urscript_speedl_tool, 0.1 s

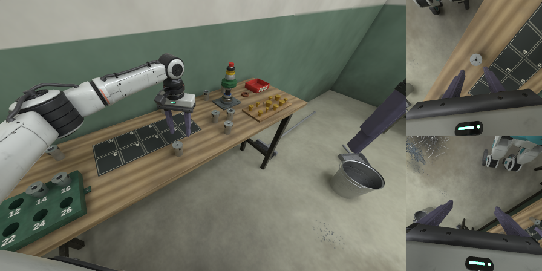R 360 213 179, 0 100 0, -98 0 21, 128. L -95 421 457, 0 100 0, -98 0 20, 58. Base. Camera 538, 0 70 72, 100 0 0

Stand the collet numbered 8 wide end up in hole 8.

speedl(in_tool([0.000, 0.000, 0.000, 0.00, 0.00, 0.00]), a=5) # right
rq_move(0) # right
speedl(in_tool([0.081, 0.028, 0.109, 0.00, 0.00, 0.00]), a=5) # left
rq_move(140) # left
set_base([0.000, 0.000, 0.00])
